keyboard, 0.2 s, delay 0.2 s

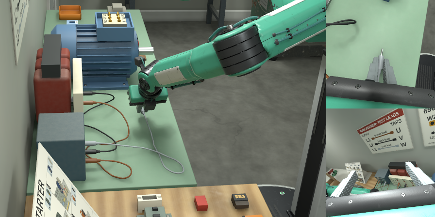R -1 326 1646, -69 22 -68, -62 31 73, 110. L -23 832 1478, -15 82 56, 96 0 27, 12. Camera 871, 2 49 87, 100 -5 0

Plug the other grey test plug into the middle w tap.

L> a16 r9 w12 q10 x12
